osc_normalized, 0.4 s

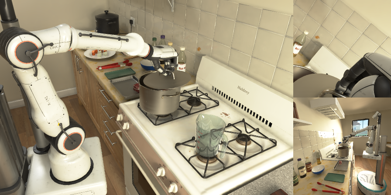R 541 267 275, 34 15 -93, 84 39 37, 0, tips 21 59 175, 33 73 177, 8 71 176, -14 61 79, -31 60 72. Base. Camera 164 -775 793, 22 83 -51, 97 -25 0

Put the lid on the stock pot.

[-0.166, 0.119, -0.008, -0.001, -0.002, 0.032, 1.00, 0.000, 0.000, 0.000, 0.000, 0.000, 0.000, 0.000, 0.000, 0.000, 0.000, 0.000, 0.000, 0.000, 0.000, 0.000, 0.000, 0.000, 0.000]
